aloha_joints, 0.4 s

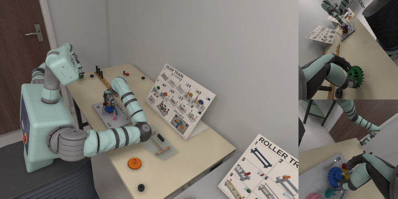R joints 90 27 -48 106 111 -92 18, 421 105 98, 4 2 -100, -18 98 1, 41, tips 12 13 104, 20 66 105, 5 66 105. L joints 6 75 40 76 157 -136 -26, 386 579 63, 1 0 -100, -41 91 0, 26, tips 13 -20 104, 20 -58 105, 5 -59 105. Torso joints 119. Base. Camera 58 -768 807, 49 65 -59, 82 -56 7
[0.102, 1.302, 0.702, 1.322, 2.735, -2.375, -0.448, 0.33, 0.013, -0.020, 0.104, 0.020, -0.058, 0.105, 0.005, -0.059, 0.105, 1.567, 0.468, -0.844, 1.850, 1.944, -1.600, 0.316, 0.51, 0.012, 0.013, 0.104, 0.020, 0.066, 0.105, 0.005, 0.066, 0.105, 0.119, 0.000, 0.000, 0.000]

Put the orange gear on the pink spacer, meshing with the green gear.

[0.085, 1.327, 0.765, 1.571, 2.670, -2.204, -0.188, 0.15, 0.012, -0.031, 0.102, 0.019, -0.055, 0.104, 0.005, -0.053, 0.104, 1.482, 0.732, -0.755, 2.102, 2.044, -1.613, 0.412, 0.38, 0.012, 0.018, 0.104, 0.020, 0.062, 0.105, 0.005, 0.061, 0.105, 0.119, 0.000, 0.000, 0.000]
